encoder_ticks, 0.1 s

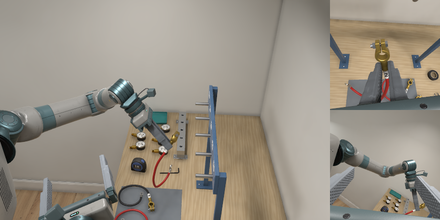R joints 58 27 -5 126 -55 76 -22, 391 -83 630, -24 97 -7, 93 25 28, 128. L joints 58 54 -31 127 -115 95 57, 620 295 393, 62 -20 -76, -3 -97 23, 13. Torso joints 751. Base. Camera 584 -683 1223, 2 82 -57, 100 -2 0
2704,2360,1993,3479,1418,2909,1792,128,2712,2662,1690,3495,739,3130,2700,13,751,0,0,2048

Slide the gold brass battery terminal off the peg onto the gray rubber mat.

2704,2360,1994,3479,1419,2909,1793,128,2786,2633,1610,3466,809,3224,2710,0,751,0,0,2048
